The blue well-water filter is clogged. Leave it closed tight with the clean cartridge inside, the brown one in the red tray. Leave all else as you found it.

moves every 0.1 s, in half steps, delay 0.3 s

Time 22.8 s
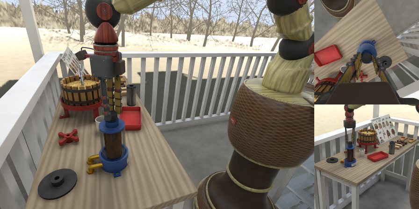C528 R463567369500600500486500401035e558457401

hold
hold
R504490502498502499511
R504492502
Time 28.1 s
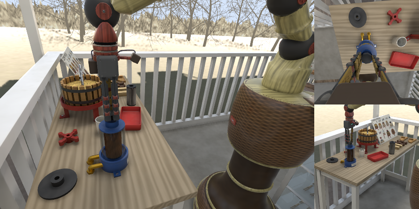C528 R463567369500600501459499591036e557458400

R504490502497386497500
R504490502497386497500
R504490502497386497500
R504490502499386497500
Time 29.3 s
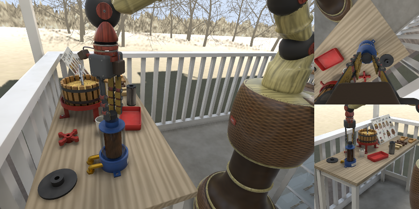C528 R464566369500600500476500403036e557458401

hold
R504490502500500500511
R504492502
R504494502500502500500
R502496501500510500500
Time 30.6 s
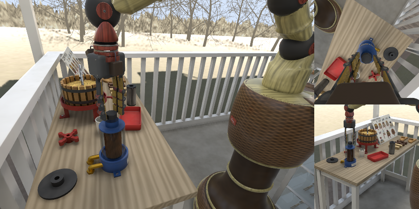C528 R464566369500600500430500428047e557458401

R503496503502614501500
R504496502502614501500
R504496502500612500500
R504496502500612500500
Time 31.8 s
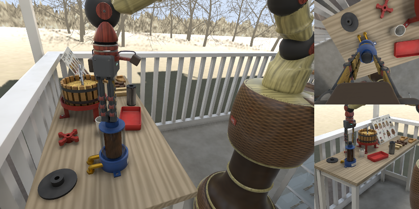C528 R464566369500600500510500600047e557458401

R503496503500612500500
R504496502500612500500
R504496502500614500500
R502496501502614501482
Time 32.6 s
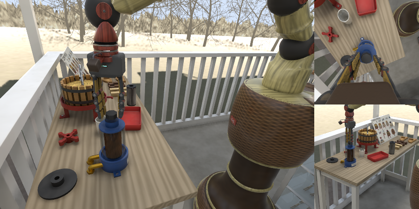C528 R464566369500600500599500483047e557458401

R501494503500522500500
R504494502500440500500
R504494502499394502500
R504494502497386501500
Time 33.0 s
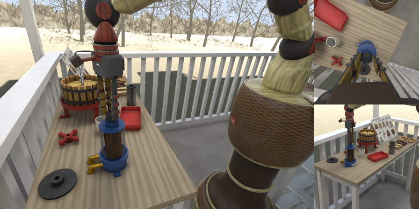C528 R463566369500600500563500422037e557458401

R504494502498386499490
R504494502498386499500
R504494502498386499500
R504494502498386499500
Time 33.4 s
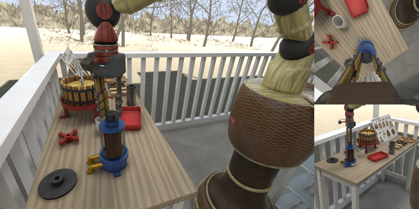C528 R464566369500600500599500484036e557458401

R504492502498386499500
R504492502498386499500
R504492502498386499500
R504492502499386497500
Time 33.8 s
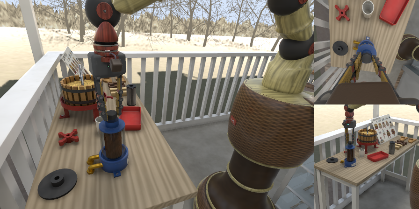C528 R464566369499600500579500561036e557458401

R504492502499386497500
R504492502497386497500
R504492502498386499500
R504492500498386499500
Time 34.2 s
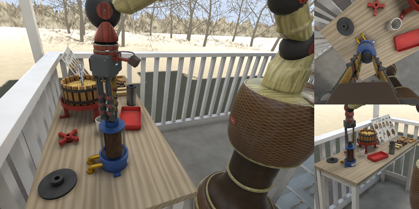C528 R464566369500600501509499600036e558458401

R504490500496386498500
R504490500496386498500
R504490502497386497500
R504490502497386497500
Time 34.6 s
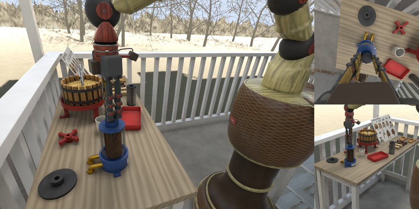C528 R463566369499600501433499574036e558458400

R504490502497386497500
R504490500497386497500
R504490500499386497500
R504490502499386497500
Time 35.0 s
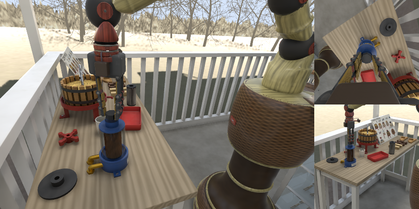C528 R463566369499600501400499501036e558458401

R504490502499386497500
R504488502499386497500
R504488502499386497500
R504488502501394498500
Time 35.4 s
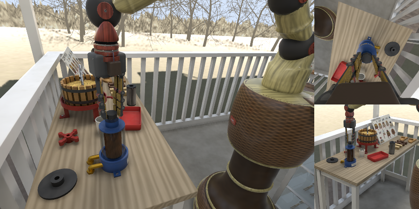C528 R463566369499600500431499427036e558457401

R504488502500432500500
R504488502500474500500
hold
hold
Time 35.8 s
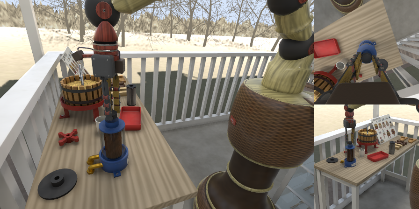C528 R463566369500600500501500400036e558458401

R504490502500502500511
R504492502
R504494502
R504496502500508500500
R503502503500542500500
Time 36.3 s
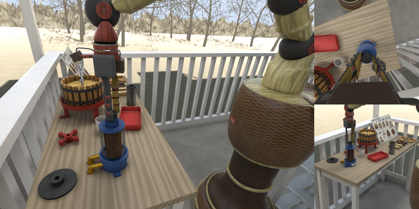C528 R463566369500600500506500400036e558458401

R501502503500580500500
R501498503500600500500
R503496503502604501500
R504494502502604501500
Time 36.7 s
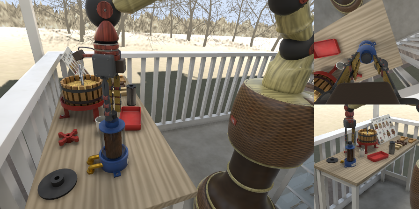C528 R464566369500600500486500401047e557458401

R504496502500604500500
R504496502500602500500
R503496503503602499500
R503496503503604499500
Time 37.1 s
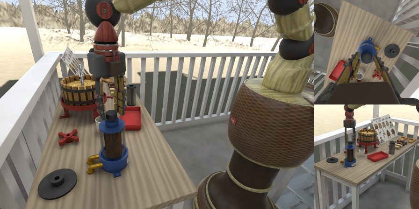C528 R464566369500600500423500437047e557458401

R502496501502604501500
R502496501499604502500
R504496502500604500482
R503496503500604500500
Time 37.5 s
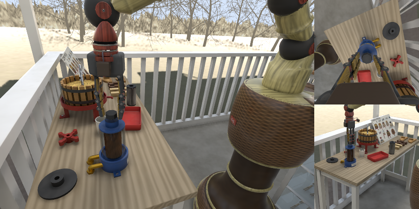C528 R464566369500600501400500506047e557459400

R503496503502602501500
R501496503502602501500
R504496502500590500500
R504494502500522500500
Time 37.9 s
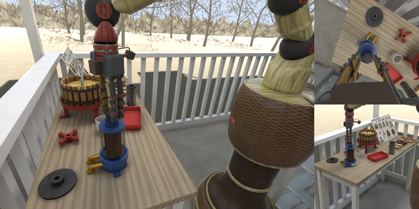C528 R464566369500600500431500573047e557459401

R504494502500444500500
R504494502498404499500
R504492502498396499500
R504492502498394499500
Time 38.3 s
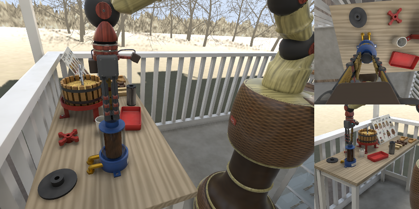C528 R463566369500600500462500592036e557458401

R504492502498394499490
R504492502498396499500
R504492502498396499500
R504490502498396499500
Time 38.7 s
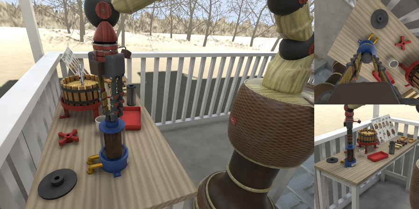C528 R463566369500600500409500541036e557458401

R504490502498396499500
R504496502498398499500
R504498502498398499500
R504498502498396499500
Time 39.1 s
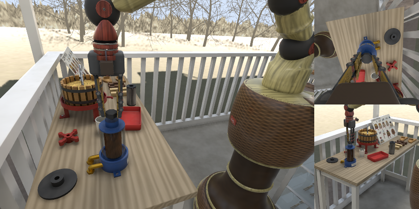C528 R464565369500600500405500468035e557458401

R504496502498396499500
R504494502497396501500
R504494502497404501500
R504494502500438500500
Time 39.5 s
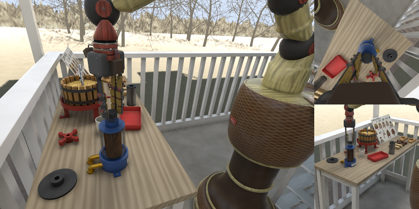C528 R464565369500600500452500412035e557458401

R504496502500476500500
hold
hold
R501484503500502500500
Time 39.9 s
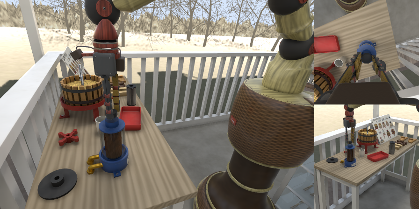C528 R464565369500600500506500400035e558458401

R504472502500506500500
R506462501500514500500
R514462498500524500500
R524470491500532500500
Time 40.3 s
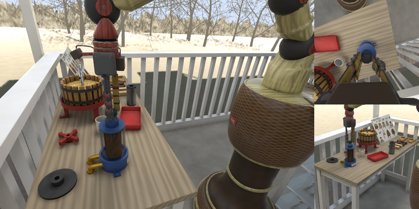C528 R464564369500600500505500400035e558458401

R539480482500536500500
R558502473500538500500
R572518466500538500500
R574532467501538498500
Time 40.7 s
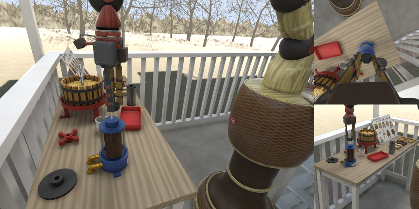C528 R467558367500600500486500401035e561453401

R568536469501538498500
R557542475501538498500
R548546480500538500500
R540554485500538500500
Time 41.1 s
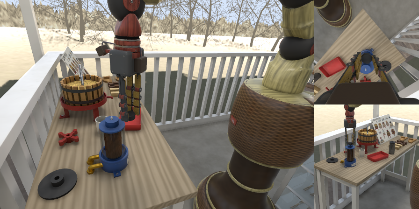C528 R481563360500600500460500408035e568448398

R532560486500538500500
R526568490500538500500
R520574494500538500500
R514578498499536502500
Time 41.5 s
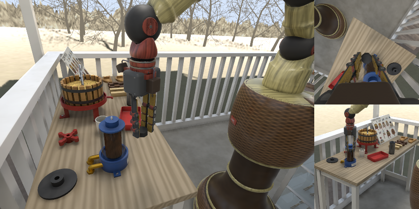C528 R490574355500600501436501423035e570448395

R509582500499536502500
R506578501499538502500
R504574502500538500500
R504566502499534502500
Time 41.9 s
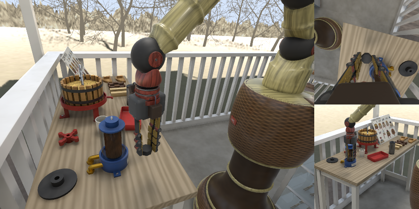C528 R493591354500600500418501443035e567455391

R503560503499530502500
R503544503499524502500
R501532503500516500500
R502522501
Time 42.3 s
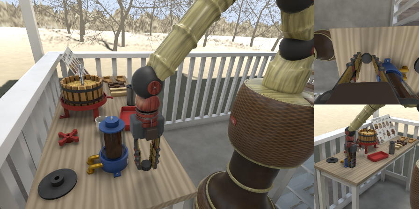C528 R493607353501600500406501466035e563465389

R504520502
R502508501
hold
hold
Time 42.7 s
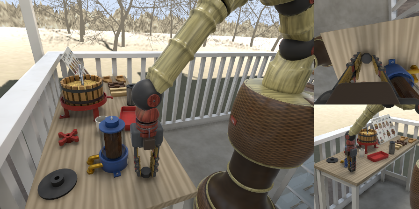C528 R493614354501600500403501476035e560471387

R503498503499500502516
hold
hold
hold
hold
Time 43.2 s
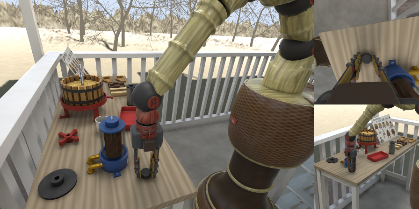C528 R493615353500600500403500476035e560471387

R502496501
hold
hold
hold
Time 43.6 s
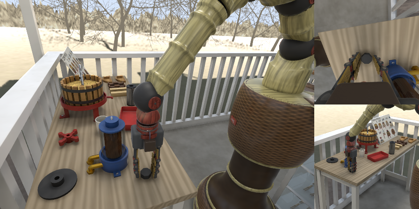C528 R493615354500600500403500476047e560471387

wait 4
R499496502
hold
hold
R504496502
R504494502500502500516
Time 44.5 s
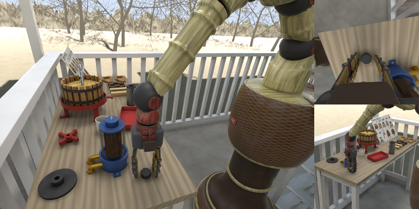C528 R493615354500600500403500476052e560472387

R502486501499506502500
R502476501498510504500
R502462501496516509500
R502450501493522510540
R499436502492528514540
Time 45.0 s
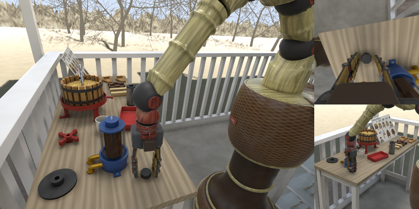C528 R493615354500600500403500477052e560471387

R499430502490532513540
R502428501490532513540
R500428500488532512532
R500426500487532514500
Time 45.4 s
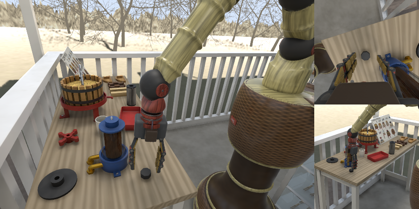C528 R493606353492600496401491493075e565462390

R499424502485532513500
R499424506484532511500
R498426510484532511500
R494434513484530511500
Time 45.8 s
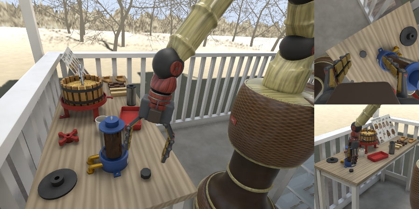C528 R492591353480598490403482517110e573450394

R494442515484530511500
R494452519483532508500
R494460524483532508500
R490468528483530510500
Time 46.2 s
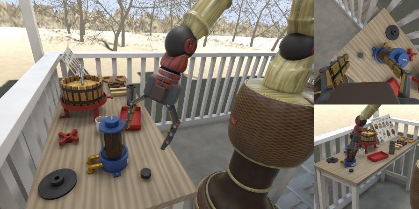C528 R492576355469594485412478541116e582439399

R489474530483530510500
R487482534481530509500
R485490539481532509500
R482498547481532509500
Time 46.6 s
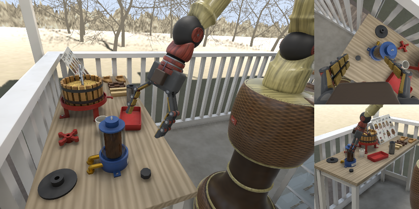C528 R490568359459589482425479563116e587434404

R477500547481530509500
R477506542481530509500
R476510535481528509500
R475514526482524507500
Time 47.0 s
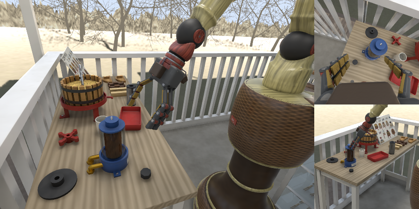C528 R486567366449584480443485581116e589433408

R478514516483520508500
R484512506489514506500
R490508502491510505500
hold
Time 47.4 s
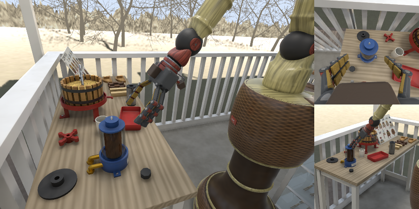C528 R481569373441578479461495592116e587436410

hold
hold
hold
R494506499
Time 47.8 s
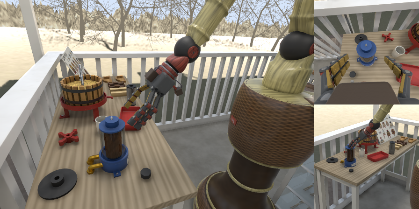C528 R478572374437575479468500595116e585439410

R485518495
R473534492
R465542489
R460548487
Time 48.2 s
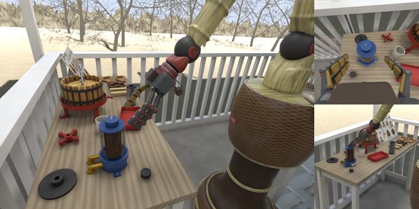C528 R477572374437574479468500595116e584439410

R460548487499500502482
R465542489
R473532492
R481520494
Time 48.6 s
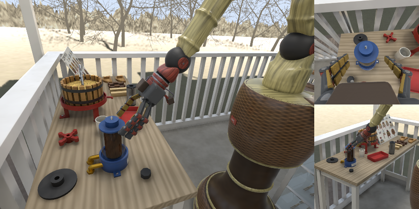C528 R470581371437575479468500595116e576447407

R488512497
R494506499
hold
hold
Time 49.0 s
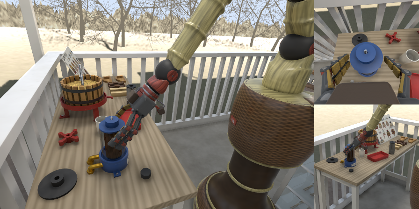C528 R463589369437574479468500595111e569455405

R504496502500500500476
hold
hold
hold
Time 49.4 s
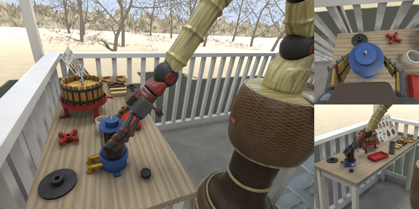C528 R462591368436574479468500595098e568457404

hold
hold
hold
hold
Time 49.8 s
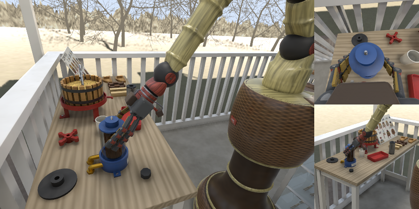C528 R462591368437574479468500595086e568457404

hold
hold
hold
hold
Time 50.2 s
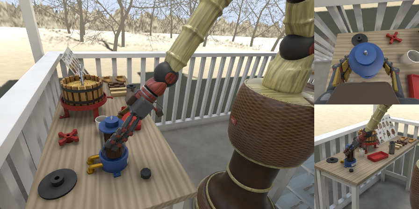C528 R462591368437574479468500595084e568457404

R501480503
R501464503
R499444502
R504432502
R502414501
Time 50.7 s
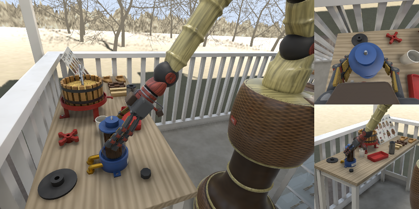C528 R462590368437574479468500595084e569456404

R502402501
R499392502
R501388503
R498386504
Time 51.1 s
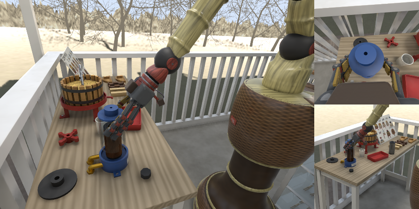C528 R463577368436574479468500595084e574448406

R501388507
R509394515
R521406527500502500500
R534438546500504500500
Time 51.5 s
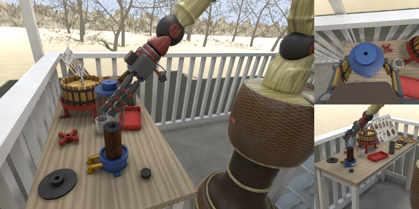C528 R463555368437574478468500595084e582435409

R545474561500508500500
R554514572500508500500
R557538575500508500500
R557558575500510500500
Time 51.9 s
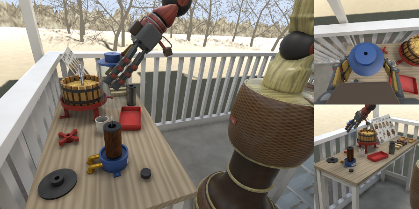C528 R466537373436574479469500595084e593425414

R551566568500510500500
R544578559501508498500
R535586548501506498500
R525596537
